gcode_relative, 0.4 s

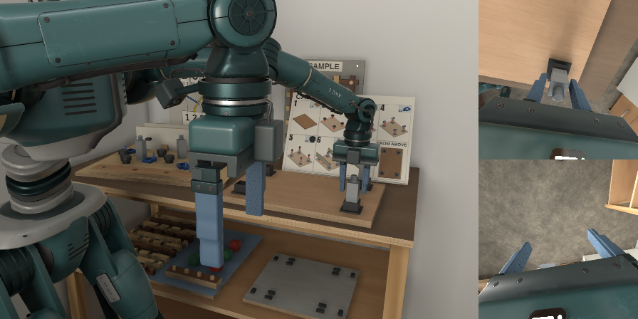R 502 -264 273, 0 0 -100, 0 100 0, 110. L 561 427 81, 0 0 -100, 100 -8 0, 44. Base. Camera 647 -629 462, -35 89 -29, 93 36 0

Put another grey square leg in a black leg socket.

T2 G91 G1 X-0.1 Y0.0 Z29.0
